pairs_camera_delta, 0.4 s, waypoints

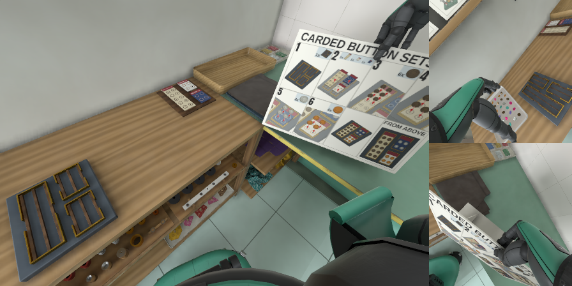R 421 -226 435, -29 87 39, 32 -29 90, 0, tips 16 39 124, 21 51 126, 4 51 124, -13 49 121, -27 47 109. L -479 67 132, -5 63 77, 37 73 -57, 96, tips 15 12 123, 21 -106 124, 4 -106 125, -13 -107 122, -28 -104 102. Base. Head -22 44. Camera 489, 5 -63 -77

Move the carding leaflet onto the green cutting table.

R: position x=+133 y=+64 z=-18 rotation rx=-1.2 ry=+9.9 rz=+12.6 thumb thumb_x=+4 thumb_y=+39 thumb_z=-23 index index_x=-3 index_y=-28 index_z=-15 middle middle_x=+0 middle_y=-4 middle_z=-2 ring ring_x=+1 ring_y=-4 ring_z=-2 little little_x=+0 little_y=+0 little_z=+0 | L: position x=+0 y=+0 z=+0
